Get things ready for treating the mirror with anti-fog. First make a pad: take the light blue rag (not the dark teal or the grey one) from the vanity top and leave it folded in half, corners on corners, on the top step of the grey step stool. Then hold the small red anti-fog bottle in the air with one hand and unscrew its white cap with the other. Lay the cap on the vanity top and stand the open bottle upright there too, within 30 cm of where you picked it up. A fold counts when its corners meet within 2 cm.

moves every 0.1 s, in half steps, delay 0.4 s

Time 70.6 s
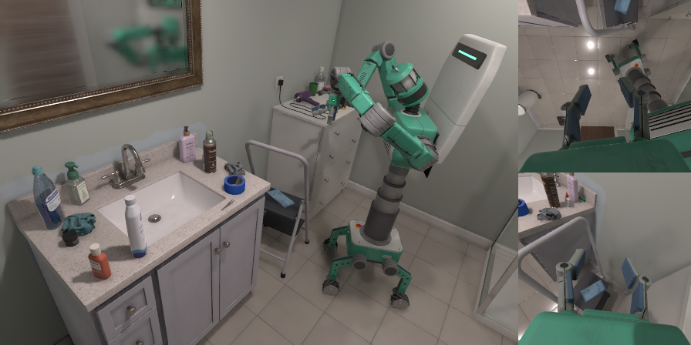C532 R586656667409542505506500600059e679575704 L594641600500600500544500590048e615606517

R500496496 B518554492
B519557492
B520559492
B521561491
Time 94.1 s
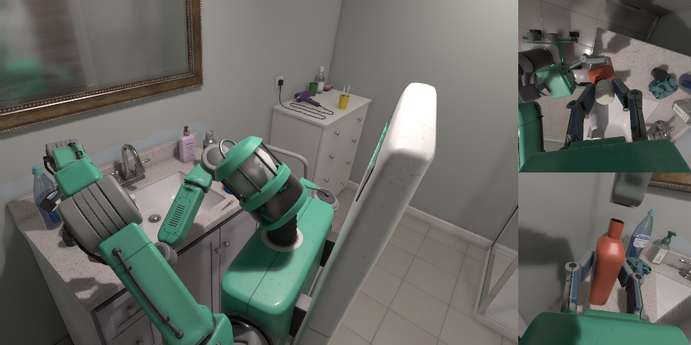C532 R388676415402503519519500598033e473632470 L382654417500600500403500526027e435594353

L465586514501502503500
R502502501500502500500 L474596512
R498526508500510500500 L481598507
R494552517499518502500 L487598505
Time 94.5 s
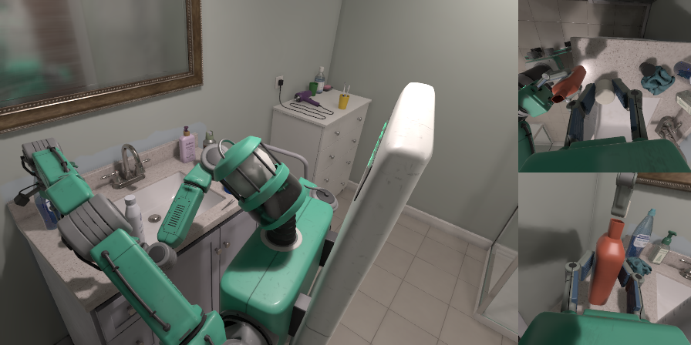C532 R387677415402504519519500598033e473632470 L364665423501600500409501542027e426614365

R492564516499518502500e481554469 L492598503
R492566512500512500500 L497594501e482558505
R497558507500506500500 L503584499e485554504
R497552505 L504574500e490550506
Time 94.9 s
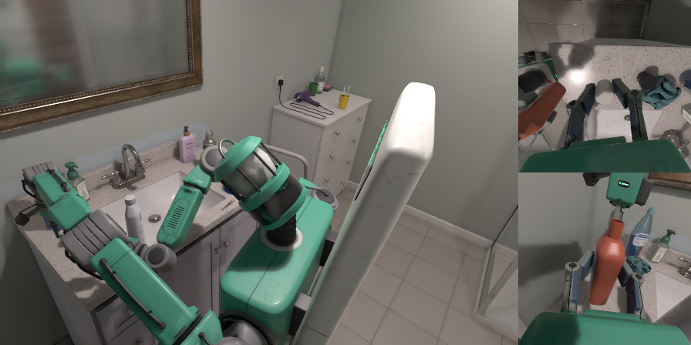C532 R386681416403504524524500597033e471637467 L359685425500600500410500543027e422627368

R500542504 L506558501e494544508
R501532503500500500500 L507544499
R502516501 L507522499
L504502500
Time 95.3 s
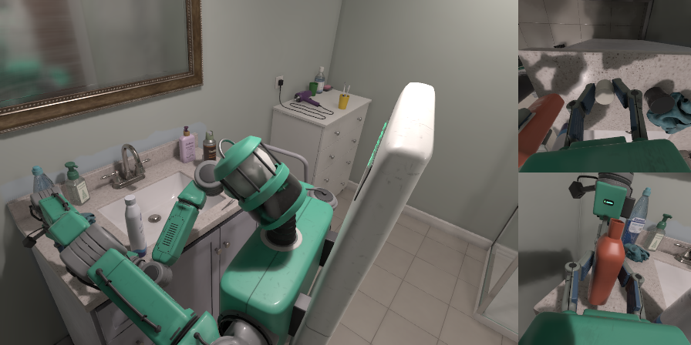C532 R384697419405503532532500595033e469647463 L358707426500600500410500543027e419636368

L504498500
hold
R504498502500500500527 L504498500500500500521
hold
